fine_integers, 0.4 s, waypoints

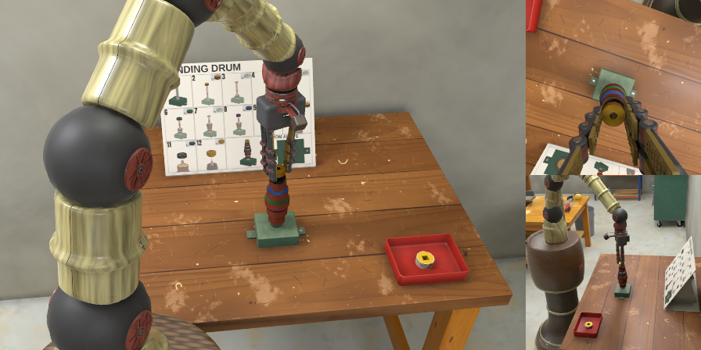R 583 -175 1016, -1 0 -100, -57 82 0, 30. Camera -367 -258 1783, 76 10 -64, 13 -99 1
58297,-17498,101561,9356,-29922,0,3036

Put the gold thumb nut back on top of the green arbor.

58657,-17479,101457,-4412,-31084,65,2088
